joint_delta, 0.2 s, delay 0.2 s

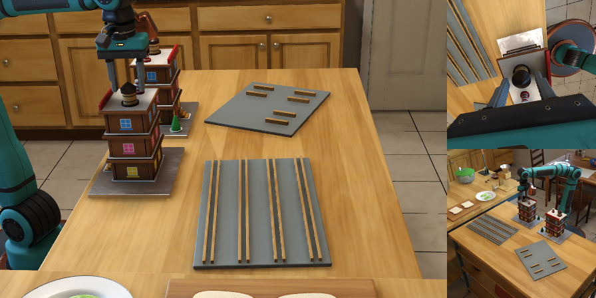R joints 8 -16 99 0 97 -112, 476 -60 1110, 0 0 -100, -97 -23 0, 53. Base. Camera 1120 -1228 1597, -30 84 -45, 95 31 -5

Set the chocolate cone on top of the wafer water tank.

R499501485500514501501 B500500500
